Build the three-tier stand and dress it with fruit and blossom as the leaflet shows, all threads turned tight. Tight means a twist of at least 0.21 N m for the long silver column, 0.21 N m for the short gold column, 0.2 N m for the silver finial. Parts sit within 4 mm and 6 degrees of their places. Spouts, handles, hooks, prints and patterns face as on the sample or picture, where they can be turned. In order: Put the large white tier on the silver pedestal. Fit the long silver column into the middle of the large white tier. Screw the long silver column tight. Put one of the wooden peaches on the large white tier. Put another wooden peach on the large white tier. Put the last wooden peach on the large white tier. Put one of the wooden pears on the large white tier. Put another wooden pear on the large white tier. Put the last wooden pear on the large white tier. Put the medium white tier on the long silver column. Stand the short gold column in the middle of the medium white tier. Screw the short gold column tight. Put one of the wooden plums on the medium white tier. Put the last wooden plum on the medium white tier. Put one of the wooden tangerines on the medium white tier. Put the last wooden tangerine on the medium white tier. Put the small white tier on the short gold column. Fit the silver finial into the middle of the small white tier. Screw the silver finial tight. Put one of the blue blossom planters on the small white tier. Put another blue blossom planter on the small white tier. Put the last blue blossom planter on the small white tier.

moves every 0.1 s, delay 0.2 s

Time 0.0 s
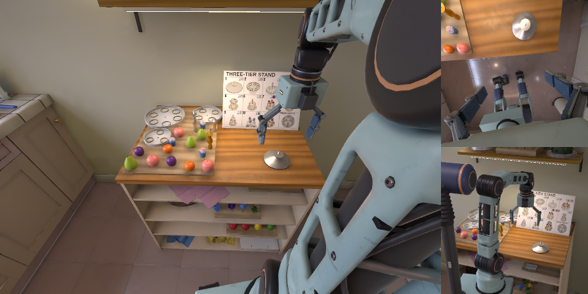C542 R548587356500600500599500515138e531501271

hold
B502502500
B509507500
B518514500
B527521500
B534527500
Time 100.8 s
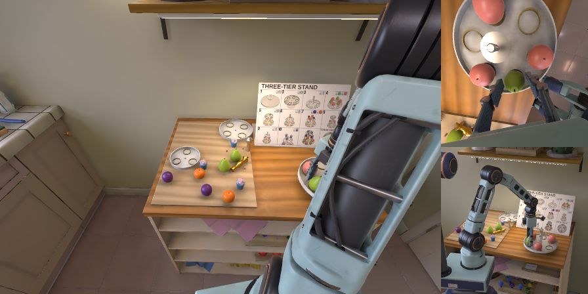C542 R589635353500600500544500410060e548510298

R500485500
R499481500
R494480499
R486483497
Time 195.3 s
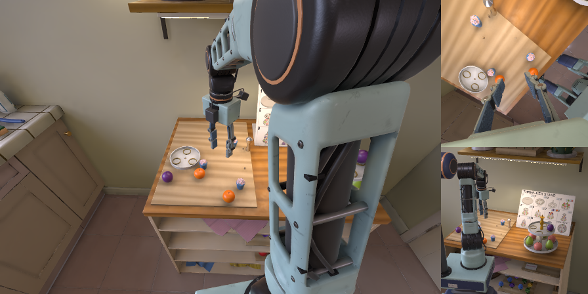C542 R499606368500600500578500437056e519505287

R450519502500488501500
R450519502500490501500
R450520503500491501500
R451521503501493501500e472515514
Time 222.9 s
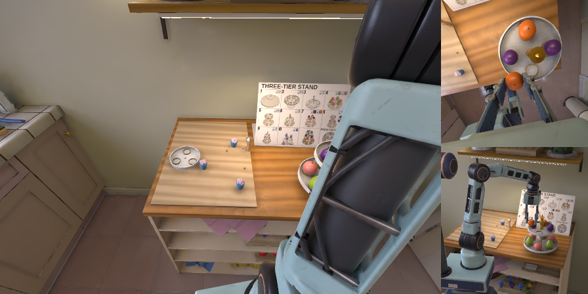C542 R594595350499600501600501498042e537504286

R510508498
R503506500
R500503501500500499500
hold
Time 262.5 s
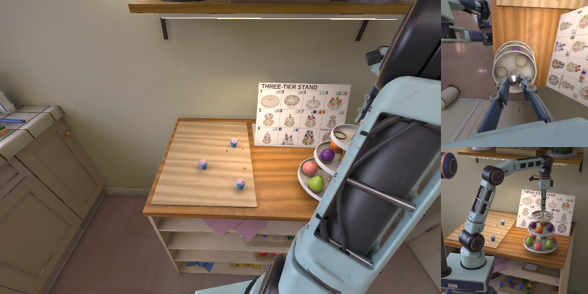C542 R607573362500600500484500599028e551510295

R499504502500561500500
R500504502500560500500
R500504502500561500500e493502508
R500504502500561500500
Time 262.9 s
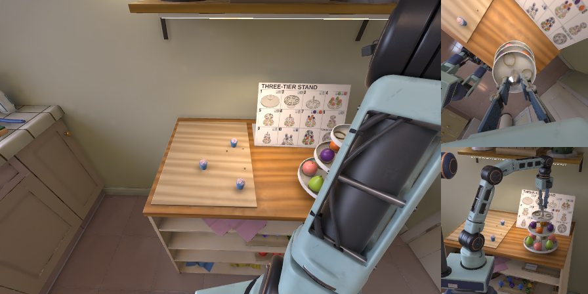C542 R607573362500600500567500574028e549510296

R500504503499560500500
R501504503500561500500
R501504502500561500500
R501504502500560500500
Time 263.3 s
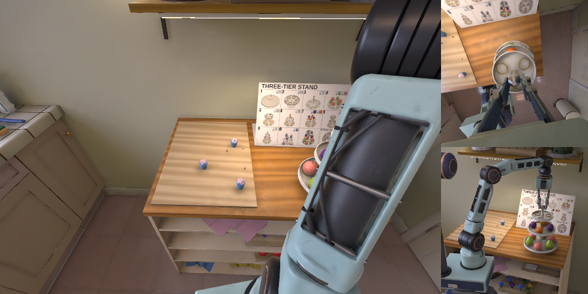C542 R607573362500600500600500493028e547510299

R501504502500560500500
R502504502500561500500
R502504502500560500500
R502504502500561500500
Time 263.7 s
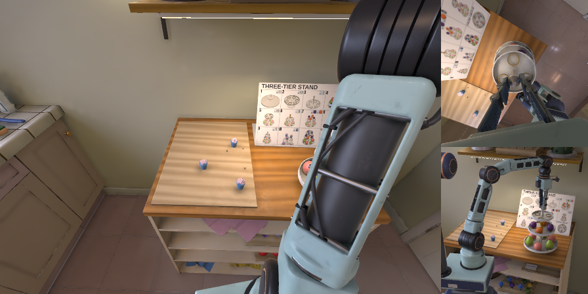C542 R606573362500600500557501418028e544511301

R502504501500561500500
R502504501500560500500
R502504501499561500500
R502504501499561500500e491505512
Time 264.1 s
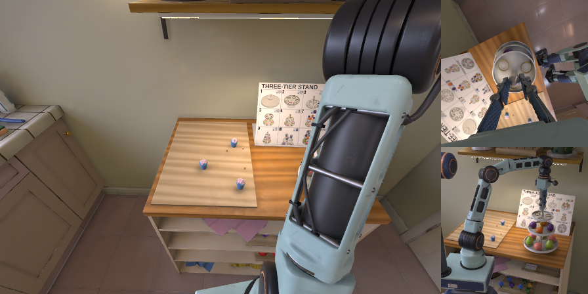C542 R606573362500600501472500404028e542512303

R502504500499562500500e490506513
R501504500499562500500
R501504500499561500500
R501503500499557500500
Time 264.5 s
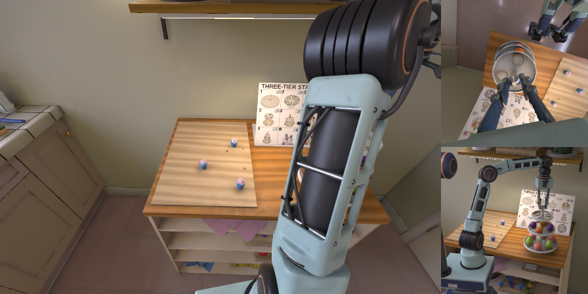C542 R606573362500600501407500462028e539513307

R501503500499538500500
R500502500499517500512
R500502500499506500500
hold
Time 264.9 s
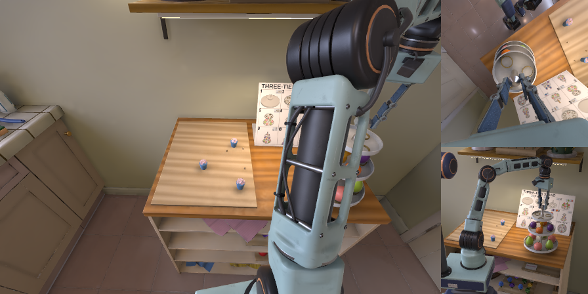C542 R607573362500600501407500537028e536516311

hold
R500499500500496500500
R500499500500476500500
R500499500500454500500
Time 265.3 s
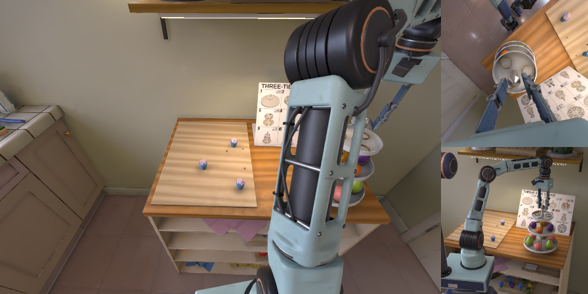C542 R606574362500600500409500542040e536516312

R500499499500443501500
R501499500500441501500
R501500500500442500500
R500500500501441500500
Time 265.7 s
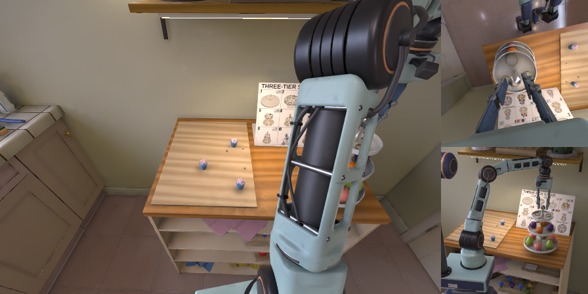C542 R606573362500600500401500486040e538514308

R499500500501441500500
R500500500500441500500
R500500500499442500500
R500500500500441501500
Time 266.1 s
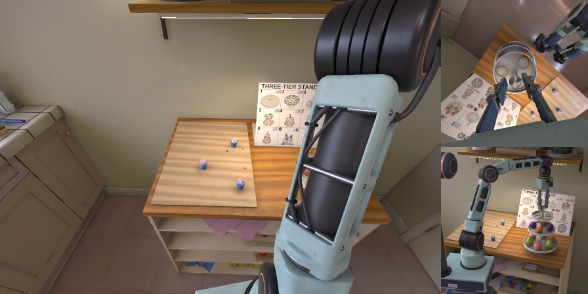C542 R607573362500600500439500421040e541512304

R500500500500441501500
R500500500500441500500
R500500500500441500500
R500500500500440500500
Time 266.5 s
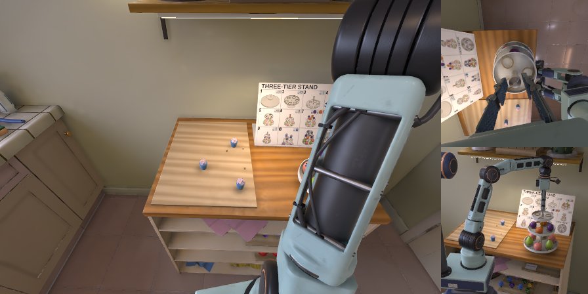C542 R607573362500600500532500405040e544511301

R500500500500442500500
R500500500500441500500
R500500500500441501500
R500501500500441501500
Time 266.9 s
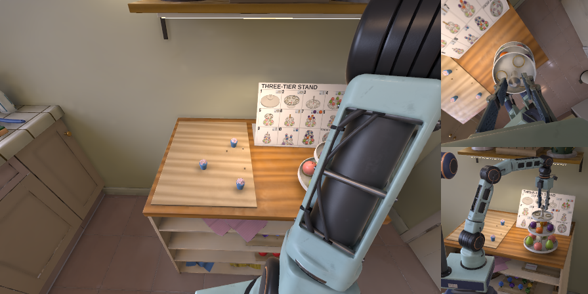C542 R606573362500600500594500465040e546510299

R500501500500442500500
R500500500500442500500e501500498
R500500500500442500500
R500500501500441500500
